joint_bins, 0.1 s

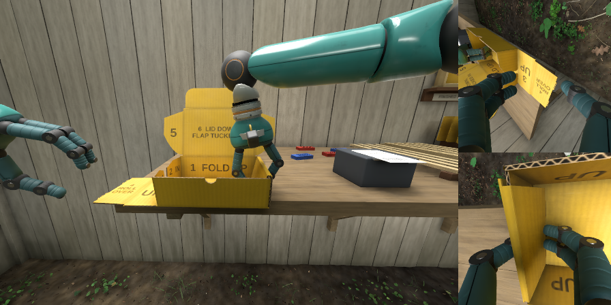R joints 103 34 -73 84 80 -99 -19, 520 -48 22, 3 -21 -98, -1 98 -21, 17, tips 0 -15 143, 12 19 144, -12 19 144. L joints 35 115 -37 121 157 -30 -94, 426 293 75, 32 -65 -69, -9 71 -70, 64, tips 0 47 146, 12 -34 147, -12 -33 147. Torso joints 412. Base. Head 3 14. Camera 192 5 172, 97 5 -24, 5 -100 0

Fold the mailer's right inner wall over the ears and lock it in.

128 128 128 128 128 128 128 0 128 128 128 128 128 128 128 128 128 127 128 128 127 128 129 134 93 128 126 128 128 128 128 128 128 128 128 128 128 128 128 128
